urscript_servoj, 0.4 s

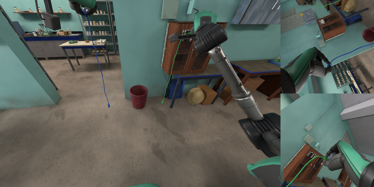R joints 48 45 -20 119 -10 -72 45, 579 -331 506, 79 -39 -47, 44 -16 88, 0, tips 15 36 124, 16 57 125, 7 45 63, -11 43 56, -22 42 51. L joints 87 34 -42 101 47 -76 -45, 587 128 571, 88 32 -34, -34 94 0, 1, tips 15 -35 124, 16 -58 125, 7 -45 64, -10 -42 57, -22 -42 52. Torso joints 369. Base. Head -8 38. Camera 97 -12 558, 77 -11 -63, -14 -99 0
servoj([0.8328, 0.7794, -0.3501, 2.0753, -0.1767, -1.2550, 0.7771]) # right
rq_move(254) # right
set_thumb([0.015, 0.036, 0.124]) # right
set_index([0.016, 0.057, 0.125]) # right
set_middle([0.007, 0.045, 0.063]) # right
set_ring([-0.011, 0.043, 0.056]) # right
set_little([-0.022, 0.042, 0.051]) # right
servoj([1.5178, 0.5848, -0.7263, 1.7613, 0.8249, -1.3280, -0.7772]) # left
rq_move(251) # left
set_thumb([0.015, -0.035, 0.124]) # left
set_index([0.016, -0.058, 0.125]) # left
set_middle([0.007, -0.045, 0.064]) # left
set_ring([-0.010, -0.042, 0.057]) # left
set_little([-0.022, -0.042, 0.052]) # left
set_torso([0.369])
set_base([0.000, 0.000, 0.0000])
set_head([-0.1391, 0.6622])

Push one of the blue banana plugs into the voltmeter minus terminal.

servoj([0.8350, 0.7763, -0.3534, 2.0671, -0.1787, -1.2505, 0.7777]) # right
set_thumb([0.018, 0.051, 0.118]) # right
set_index([0.018, 0.042, 0.119]) # right
set_ring([-0.010, 0.043, 0.056]) # right
set_little([-0.021, 0.041, 0.052]) # right
servoj([1.5174, 0.5817, -0.7285, 1.7530, 0.8240, -1.3237, -0.7806]) # left
rq_move(255) # left
set_thumb([0.016, -0.042, 0.122]) # left
set_index([0.017, -0.051, 0.123]) # left
set_middle([0.007, -0.045, 0.063]) # left
set_little([-0.021, -0.041, 0.051]) # left
set_base([0.010, 0.000, -0.0157])
